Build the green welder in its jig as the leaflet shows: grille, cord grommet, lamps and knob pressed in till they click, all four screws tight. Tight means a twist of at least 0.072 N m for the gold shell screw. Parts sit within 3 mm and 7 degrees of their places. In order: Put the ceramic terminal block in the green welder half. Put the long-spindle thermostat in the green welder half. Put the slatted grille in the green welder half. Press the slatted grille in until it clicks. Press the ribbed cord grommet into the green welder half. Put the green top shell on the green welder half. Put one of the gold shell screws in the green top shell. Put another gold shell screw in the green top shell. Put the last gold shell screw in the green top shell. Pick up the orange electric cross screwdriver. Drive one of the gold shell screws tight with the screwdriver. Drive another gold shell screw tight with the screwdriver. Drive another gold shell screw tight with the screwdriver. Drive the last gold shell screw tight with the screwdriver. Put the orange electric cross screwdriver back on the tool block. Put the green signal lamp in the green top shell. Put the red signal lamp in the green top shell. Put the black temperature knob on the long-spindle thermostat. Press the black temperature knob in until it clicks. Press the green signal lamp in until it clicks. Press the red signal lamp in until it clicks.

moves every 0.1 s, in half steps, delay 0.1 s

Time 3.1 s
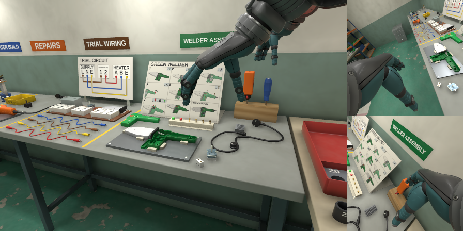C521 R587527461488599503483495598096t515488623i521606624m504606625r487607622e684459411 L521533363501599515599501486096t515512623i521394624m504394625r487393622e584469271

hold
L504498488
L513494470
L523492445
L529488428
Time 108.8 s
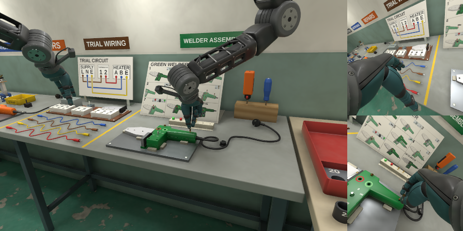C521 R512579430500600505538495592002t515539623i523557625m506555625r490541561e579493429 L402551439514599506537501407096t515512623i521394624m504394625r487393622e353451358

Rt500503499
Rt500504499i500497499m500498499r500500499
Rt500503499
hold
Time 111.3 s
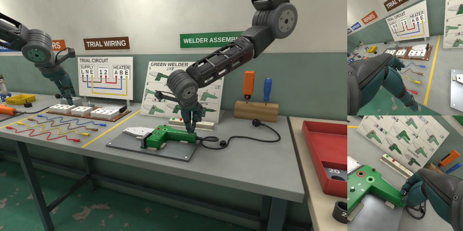C521 R511584429501600502538497593001t515539624i524556625m507554625r490541560e577494429 L402551439513599506537501407096t515512623i521394624m504394625r487393622e353451358

hold
Ri499498500
Rt500501500i500499500m500499500
Rt500499500i500501500m500501500
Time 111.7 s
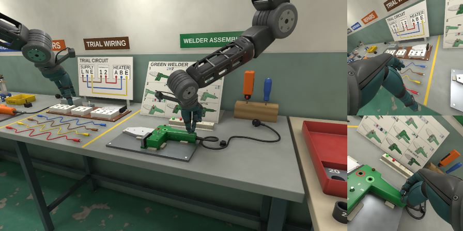C521 R512584429501600502538497593001t515540624i524557625m507554625r490541560e577494429 L402551439514599506537501407096t515512623i521394624m504394625r487393622e353451358

Rt500497500i500503500m500503500
Rt500495500i500505500m500505500
Rt500496500m500504500
Ri500501500m500504500r500500502
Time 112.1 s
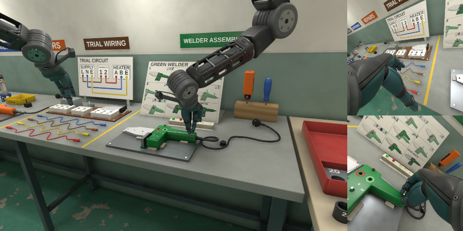C521 R512584429501600502538497593007t515537624i524560625m507557625r490541560e577494429 L402551439514599506537501407096t515512623i521394624m504394625r487393622e353451358

Rt500498500r500499504
R500498500r500499504
R500490500r500499503
R500480500r500500502
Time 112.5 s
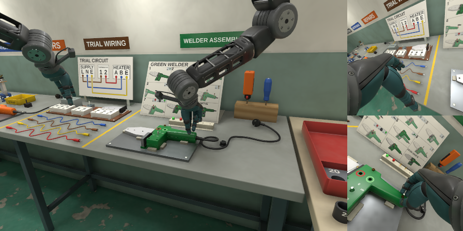C521 R512584429501600502538497593012t515534624i524561625m507561625r490540563e578494429 L402551439514599506537501407096t515512623i521394624m504394625r487393622e353451358

R500478500t500499501i500501500r500500502
R498482500
hold
hold
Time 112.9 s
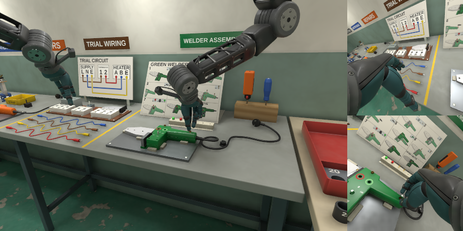C521 R512579429501600502538498593014t515532625i524561625m507561625r490540566e579493429 L402551439514599506537501407096t515512623i521394624m504394625r487393622e353451358

hold
R501482508t500499500m500501500
R501464522
R502462553e518480531
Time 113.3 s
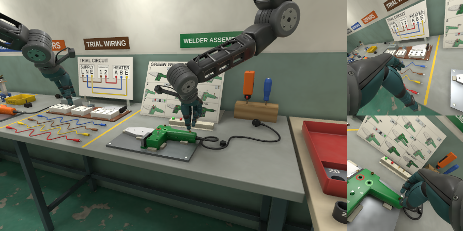C521 R511578430501600502538497593014t515532625i524562625m507562625r490540566e580493430 L402551438514599506537501407096t515512623i521394624m504394625r487393622e353451359

R502470577e516476541
R503484598e516476543
R505498602e510478540
R504512606e504482537
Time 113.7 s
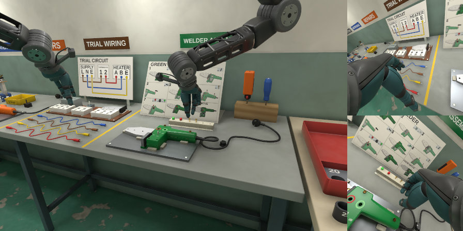C521 R512572445501600502538498593016t515531625i524562625m507562625r490540566e583488437 L402551439514599506537501407096t515512623i521394624m504394625r487393622e353451358

R502522604e497486534
R503532589e490492527
R503540573e485498520
R501542547e482506511
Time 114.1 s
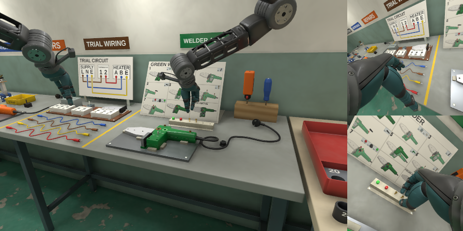C521 R513576466501600502538498593016t515531625i524562625m507562625r490540566e583485444 L402551439514599506537501407096t515512623i521394624m504394625r487393622e353451358

R500536524e485508504
R501522508
hold
hold
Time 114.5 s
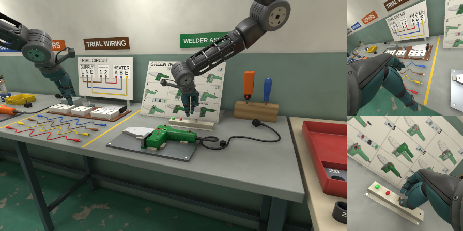C521 R513583473501600502538498593016t515531625i524562625m507562625r490540566e580487446 L402551439513599506537501407096t515512623i521394624m504394625r487393622e353451358

hold
hold
R500510500
R500522500
R500526500
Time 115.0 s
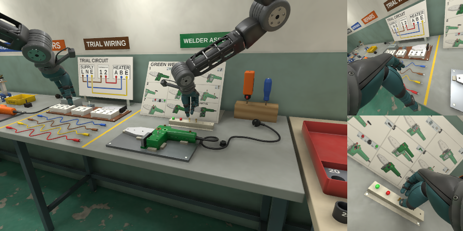C521 R513584473501600502538497593016t515531625i524562625m507562625r490540566e579487445 L402551439514599506537501407096t515512623i521394624m504394625r487393622e353451358

R500522500
R500516502
R500512502
hold
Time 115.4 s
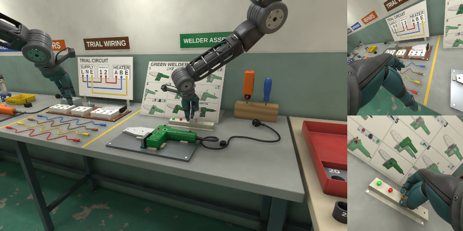C521 R513589473501600502538498593016t515531625i524562625m507562625r490540566e577489444 L402551439513599506537501407096t515512623i521394624m504394625r487393622e353451358

hold
hold
Rt500506500i500495500m500495500
hold
Ri499495500m500495500
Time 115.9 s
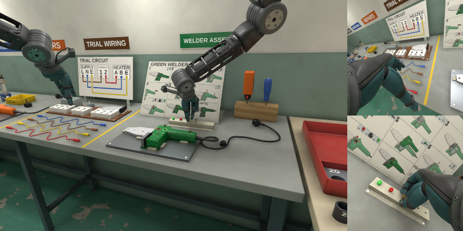C521 R513589473501600502538497593015t515532625i524561625m507562625r490540566e577489444 L402551439514599506537501407096t515512623i521394624m504394625r487393622e353451358

Rt500506498i499497499m499498499r500500499
R500492500t500501500i500499500m500498500r499500500
R500478500m500499500r500500501
R500466498t500499500r500500501
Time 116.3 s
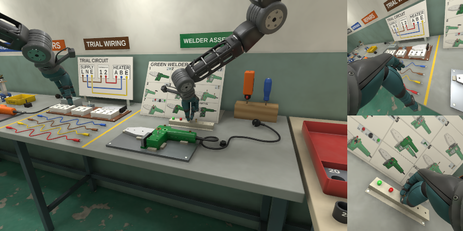C521 R513589473501600502538498593003t515538624i524556625m506557625r490540566e577489444 L402551439514599506537501407096t515512623i521394624m504394625r487393622e353451358

R497458493m500499500e517486509
R485454479e509492505
R468452459502500500500e498502498
R451456436
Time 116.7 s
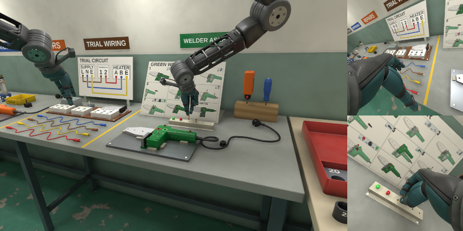C521 R512580472501600502538497593004t515537624i524556626m507556626r490540567e580486445 L402551439514599506537501407096t515512623i521394624m504394625r487393622e353451358

R441464424
R437474420
R436482415e447534474
R434488413502500500500e441534473
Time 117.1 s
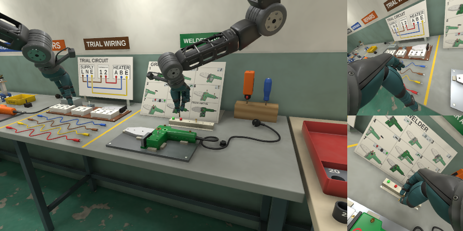C521 R501572457501600503538497593004t515537624i524556626m507556626r490540567e574491441 L402551439513599506537501407096t515512623i521394624m504394625r487393622e353451358

R434490417e436534466
R434496415e435532460
R436502415e432528455
R438508418
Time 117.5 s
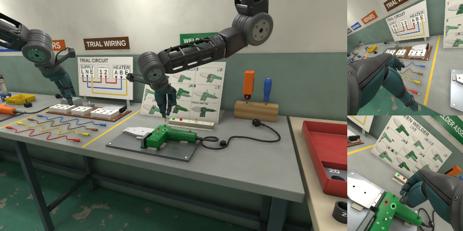C521 R486570439501600504538496592004t515537624i524556626m507556626r490540567e561499434 L402551439513599506537501407096t515512623i521394624m504394625r487393622e353451359

R442514426e441520438
R456522443e457514439
R475530466
R490526484
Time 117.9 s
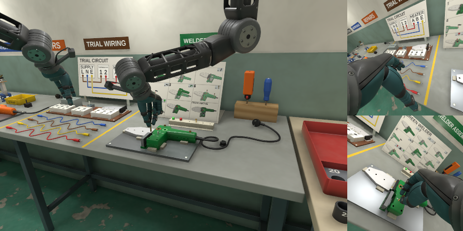C521 R474573423501600504538496592004t515537624i524556626m507556626r490540567e548503422 L401551438513599506537501407096t515512623i521394624m504394625r487393622e353451358

R496514497
hold
R500500500502500500500
hold
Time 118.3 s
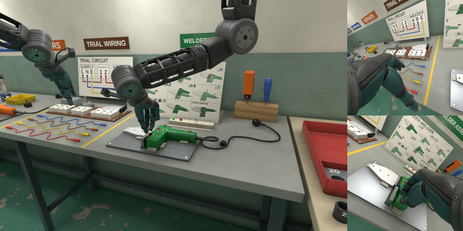C521 R473577421501600504538496593004t515537624i524556626m506556626r490540567e546503420 L402551438514599506537501407096t515512623i521394624m504394625r487393622e353451358

hold
hold
R502502502
R502504502502500498500
hold
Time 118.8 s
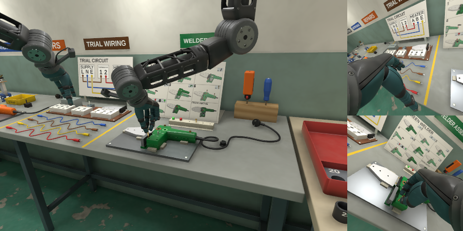C521 R473577421501600505538495592004t515537624i524556626m506556626r490540567e546503420 L402551439514599506537501407096t515512623i521394624m504394625r487393622e353451358

hold
hold
R500506500
R500510500
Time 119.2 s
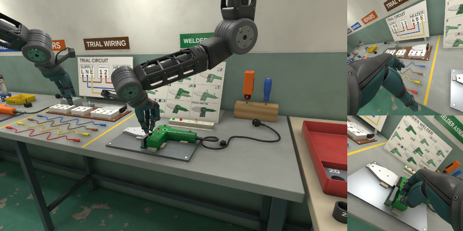C521 R473578421502600506538494592004t515537624i524556626m506556626r490540567e545503420 L402551439514599506537501407096t515512623i521394624m504394625r487393622e353451358

hold
R500502500
hold
hold
R500510498504500501500
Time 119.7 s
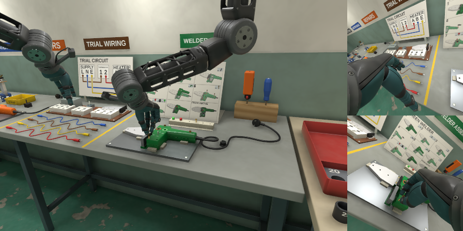C521 R473579421502600506538494592004t515537624i524556626m506556626r490540567e545503419 L402551439514599506537501407096t515512623i521394624m504394625r487393622e353451358

R501518496506500501500
R501524496
R500522500
R500514502
